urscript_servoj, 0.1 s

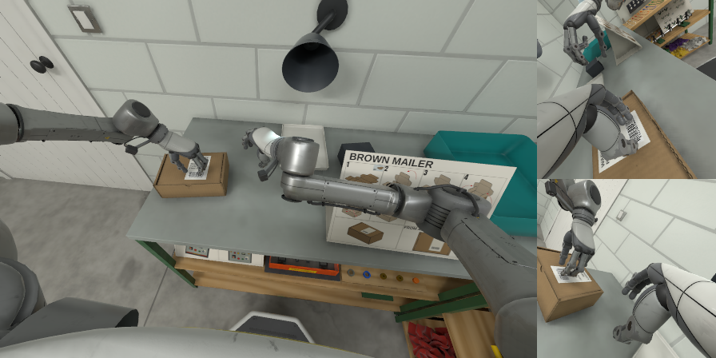R joints 54 27 -71 112 7 -57 62, 602 124 965, 31 27 -91, 68 61 41, 59, tips 12 13 134, 26 88 136, 7 89 135, -11 43 71. L joints 69 75 -103 83 -30 45 81, 579 346 883, 0 0 -100, -13 99 0, 35, tips 14 -25 134, 26 -77 136, 7 -76 135, -11 -44 71. Torso joints 749. Base. Head 8 51. Camera 132 13 1442, 62 9 -78, 14 -99 0
servoj([0.9359, 0.4767, -1.2414, 1.9541, 0.1248, -0.9906, 1.0876]) # right
rq_move(110) # right
set_thumb([0.012, 0.013, 0.134]) # right
set_index([0.026, 0.088, 0.136]) # right
set_middle([0.007, 0.089, 0.135]) # right
set_ring([-0.011, 0.043, 0.071]) # right
servoj([1.1975, 1.3077, -1.7969, 1.4565, -0.5245, 0.7821, 1.4141]) # left
rq_move(169) # left
set_thumb([0.014, -0.025, 0.134]) # left
set_index([0.026, -0.077, 0.136]) # left
set_middle([0.007, -0.076, 0.135]) # left
set_ring([-0.011, -0.044, 0.071]) # left
set_torso([0.749])
set_base([0.000, 0.000, 0.0000])
set_head([0.1398, 0.8899])

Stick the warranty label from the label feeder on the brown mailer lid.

servoj([0.9064, 0.5170, -1.2245, 2.0386, 0.1111, -1.0725, 1.1103]) # right
set_thumb([0.013, 0.013, 0.134]) # right
set_ring([-0.011, 0.044, 0.071]) # right
servoj([1.1697, 1.2873, -1.7828, 1.3722, -0.4943, 0.8302, 1.3614]) # left
set_index([0.026, -0.076, 0.136]) # left
set_middle([0.006, -0.076, 0.135]) # left
set_base([0.000, 0.000, -0.0002])
